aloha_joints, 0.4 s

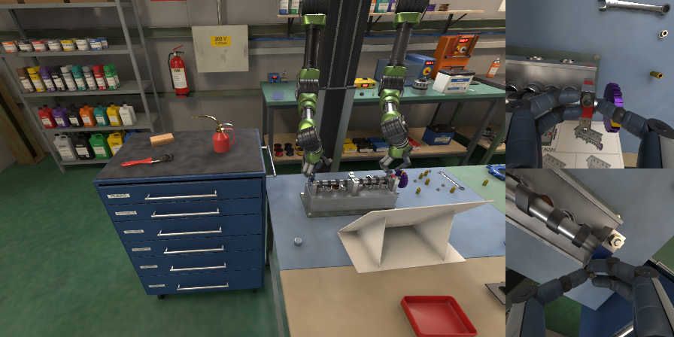R joints 12 13 68 25 -113 41, 483 -265 155, -1 0 -100, 64 -77 0, 1, tips 0 -11 127, 12 6 130, -12 9 130. L joints -24 11 73 -36 -99 -67, 487 108 159, -1 -1 -100, 1 100 -1, 19, tips 0 18 129, 12 -20 130, -12 -16 130. Torso joints 841. Base. Camera 1364 -581 802, -83 4 -56, 6 100 -2
[-0.421, 0.189, 1.266, -0.631, -1.735, -1.177, 0.15, 0.000, 0.018, 0.129, 0.012, -0.020, 0.130, -0.012, -0.016, 0.130, 0.217, 0.232, 1.195, 0.442, -1.978, 0.721, 0.01, 0.000, -0.011, 0.127, 0.012, 0.006, 0.130, -0.012, 0.009, 0.130, 0.841, 0.000, 0.000, 0.000]

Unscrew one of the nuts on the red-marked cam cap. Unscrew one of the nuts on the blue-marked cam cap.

[-0.401, 0.001, 1.493, -0.593, -1.092, -2.077, 0.16, 0.000, 0.018, 0.129, 0.012, -0.017, 0.131, -0.012, -0.018, 0.130, 0.219, 0.229, 1.197, 0.445, -1.973, 0.725, 0.00, 0.000, -0.005, 0.124, 0.012, 0.001, 0.126, -0.012, 0.002, 0.125, 0.841, 0.000, 0.000, 0.000]
